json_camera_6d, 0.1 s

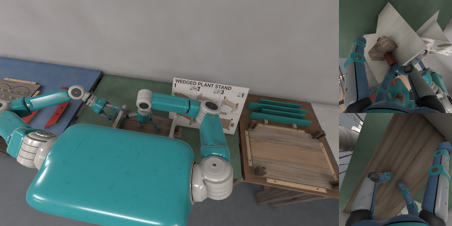R -143 57 861, -16 54 82, 41 -72 56, 20, tips 0 -17 123, 95 0 110, 0 16 123, -96 0 109. L -293 9 856, 73 52 45, 21 -79 57, 0, tips 0 1 121, 79 0 120, 0 -6 123, -79 0 120. Base. Camera 878, 2 -57 -82
{"right": {"position": [-0.143, 0.057, 0.861], "rotation": [-0.897, -0.430, 0.103, 0.410, -0.723, 0.557], "gripper": 0.020, "thumb": [0.000, -0.017, 0.123], "index": [0.095, 0.000, 0.110], "middle": [0.000, 0.016, 0.123], "ring": [-0.096, 0.000, 0.109]}, "left": {"position": [-0.293, 0.009, 0.856], "rotation": [-0.655, 0.320, 0.685, 0.208, -0.795, 0.570], "gripper": 0.000, "thumb": [0.000, 0.001, 0.121], "index": [0.079, 0.000, 0.120], "middle": [0.000, -0.006, 0.123], "ring": [-0.079, 0.000, 0.120]}, "base": [0.000, 0.000, 0.000]}

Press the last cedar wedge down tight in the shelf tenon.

{"right": {"position": [-0.143, 0.056, 0.862], "rotation": [-0.897, -0.430, 0.103, 0.410, -0.722, 0.558], "gripper": 0.020, "thumb": [0.000, -0.017, 0.123], "index": [0.097, 0.000, 0.108], "middle": [0.000, 0.017, 0.123], "ring": [-0.096, 0.000, 0.109]}, "left": {"position": [-0.293, 0.017, 0.864], "rotation": [-0.666, 0.322, 0.673, 0.207, -0.787, 0.581], "gripper": 0.000, "thumb": [0.000, -0.020, 0.104], "index": [0.075, 0.000, 0.122], "middle": [0.000, 0.028, 0.092], "ring": [-0.075, 0.000, 0.122]}, "base": [0.000, 0.000, 0.000]}
